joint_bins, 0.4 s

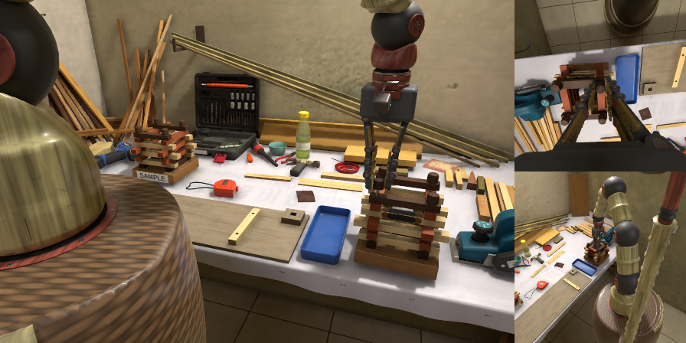R joints 58 26 24 94 0 35 -37, 342 -487 198, 1 0 -100, 36 93 0, 20. Torso joints 414. Base. Camera -325 -288 503, 92 6 -40, 5 -100 -3

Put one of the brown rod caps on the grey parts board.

115 114 130 141 128 127 136 1 128 128 128 128
